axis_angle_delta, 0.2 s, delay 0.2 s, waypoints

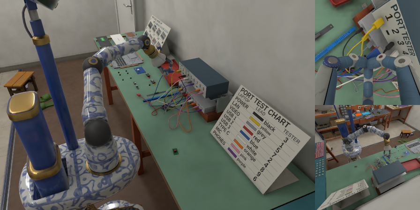R 550 427 1005, 56 -1 -83, 37 -89 26, 0, tips 0 -8 134, 5 4 131, -7 6 134. Base. Camera 28 -838 1722, 27 77 -57, 94 -35 -3

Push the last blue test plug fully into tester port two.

position: 0.4 -0.2 -0.2; rotation: -0.34 -0.93 0.13 0.1; gripper: 1.7; thumb: 0.0 1.9 -1.7; index: -2.1 -1.3 -2.2; middle: 2.4 -1.5 -2.6
base: 0.0 0.0 0.0
